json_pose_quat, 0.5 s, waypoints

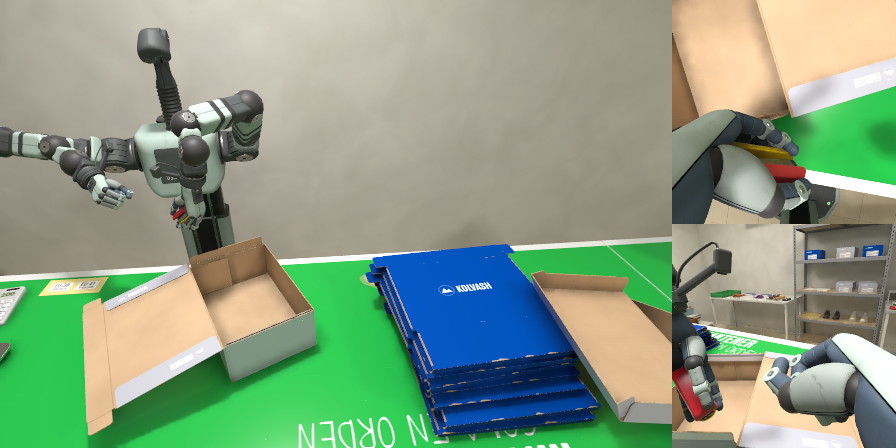R 485 -60 295, 12 81 -57, 98 -3 17, 0, tips 29 55 86, 18 36 54, 4 34 54, -8 31 50. L 498 37 246, -42 -66 -62, -46 -44 77, 25, tips 12 -25 103, 20 -59 105, 3 -67 105, -13 -58 102. Base. Camera 1448 274 766, -83 16 -53, 20 98 -1
{"right": {"position": [0.485, -0.060, 0.295], "rotation": [0.263, -0.607, -0.647, -0.380], "gripper": 0.000, "thumb": [0.029, 0.055, 0.086], "index": [0.018, 0.036, 0.054], "middle": [0.004, 0.034, 0.054], "ring": [-0.008, 0.031, 0.050]}, "left": {"position": [0.498, 0.037, 0.246], "rotation": [0.424, 0.844, -0.316, -0.088], "gripper": 0.025, "thumb": [0.012, -0.025, 0.103], "index": [0.020, -0.059, 0.105], "middle": [0.003, -0.067, 0.105], "ring": [-0.013, -0.058, 0.102]}, "base": [0.000, 0.000, 0.000]}

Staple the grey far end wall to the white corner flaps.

{"right": {"position": [0.490, -0.077, 0.317], "rotation": [0.314, -0.678, -0.554, -0.367], "thumb": [0.029, 0.054, 0.086], "middle": [0.004, 0.035, 0.054]}, "left": {"position": [0.503, -0.005, 0.266], "rotation": [0.553, 0.792, -0.230, -0.118], "gripper": 0.011, "thumb": [0.013, -0.028, 0.102], "index": [0.017, -0.056, 0.104], "middle": [0.003, -0.063, 0.105], "ring": [-0.011, -0.057, 0.102]}, "base": [0.000, 0.001, 0.000]}
